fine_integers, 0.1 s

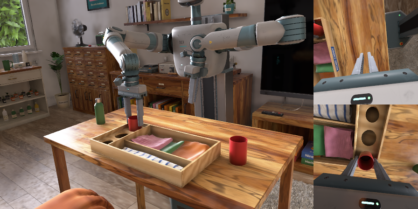R 673 21 73, 0 0 -100, 0 -100 0, 58. L 439 170 132, 0 -17 -99, -100 0 0, 16. Base. Camera 1425 802 460, -73 -63 -28, -64 77 -6
67280,2069,7288,-31402,74,-24,5765,43886,17032,13214,21344,-21327,1832,1606,0,0,0

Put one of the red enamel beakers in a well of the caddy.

67224,2077,7085,-31377,71,-12,7164,43937,17052,13190,21348,-21325,1837,1606,-2,-8,-3
